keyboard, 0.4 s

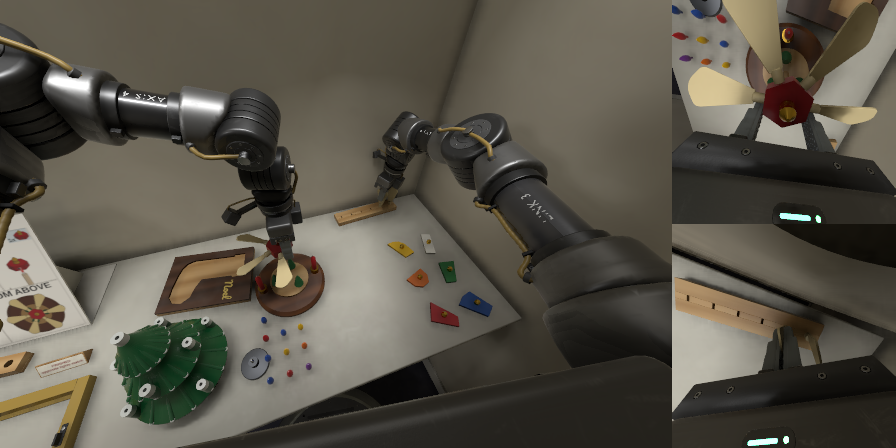R 168 540 633, -13 99 11, 62 0 78, 2. L -116 423 323, 0 100 0, -24 0 97, 51. Base. Camera 606, 0 74 68, 100 0 0

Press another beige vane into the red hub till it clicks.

R> r8 x2 L> x10
